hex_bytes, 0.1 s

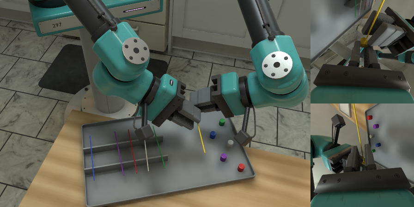R 80 541 420, 84 51 -21, -54 84 -11, 14. L 97 545 467, -88 46 14, -47 -88 -7, 13. Camera 659, 0 76 65, 100 0 0

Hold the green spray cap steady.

8228037D8800800800D9B800800800800800800FFF
